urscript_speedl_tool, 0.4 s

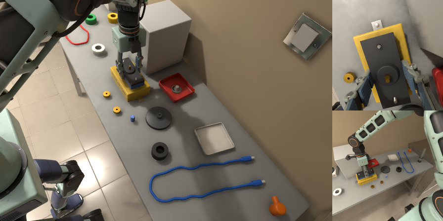R -60 591 576, 0 100 0, 85 0 53, 55. Base. Camera 675, 11 82 56, 99 -14 0

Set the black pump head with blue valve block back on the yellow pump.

speedl(in_tool([0.000, 0.000, 0.002, 0.00, 0.00, 0.00]), a=5)
rq_move(114)
set_base([0.000, 0.000, 0.000])
